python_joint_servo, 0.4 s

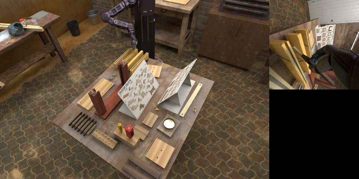R joints 53 73 -101 139 -15 -65 40, 393 -234 149, 50 -48 -72, 71 71 2, 9, tips 13 29 104, 20 51 105, 5 51 105, -8 35 48, -16 30 49. Torso joints 742. Base. Camera 1883 -404 1232, -64 6 -77, 18 98 -8
arm.servo_j([0.928, 1.266, -1.763, 2.422, -0.256, -1.138, 0.698])
arm.gripper.move(0.009)
arm.move_thumb(0.013, 0.029, 0.104)
arm.move_index(0.020, 0.051, 0.105)
arm.move_middle(0.005, 0.051, 0.105)
arm.move_ring(-0.008, 0.035, 0.048)
arm.move_little(-0.016, 0.030, 0.049)
torso.move(0.742)
base.move(0.000, 0.000, 0.000)

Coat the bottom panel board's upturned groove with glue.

arm.servo_j([0.891, 1.213, -1.778, 2.392, -0.342, -1.202, 0.691])
arm.gripper.move(0.000)
arm.move_thumb(0.015, 0.045, 0.098)
arm.move_index(0.019, 0.043, 0.102)
arm.move_middle(0.005, 0.043, 0.102)
arm.move_little(-0.015, 0.030, 0.049)
